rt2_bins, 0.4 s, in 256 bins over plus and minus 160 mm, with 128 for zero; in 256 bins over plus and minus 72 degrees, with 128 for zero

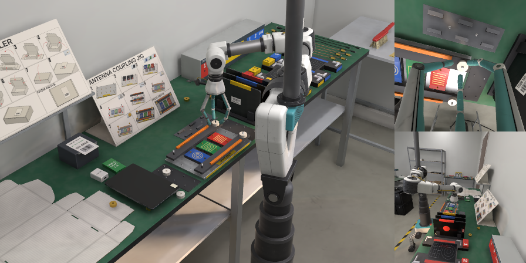R 402 -412 50, 0 0 -100, -51 -86 0, 41, tips 0 -27 199, 23 13 199, -23 13 199. Base. Camera -357 1533 1368, 33 -77 -55, -92 -39 0

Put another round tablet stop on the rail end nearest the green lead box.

0 141 202 139 128 128 128 195 128 128 128 128 128 128 128 128 128 128 128 128
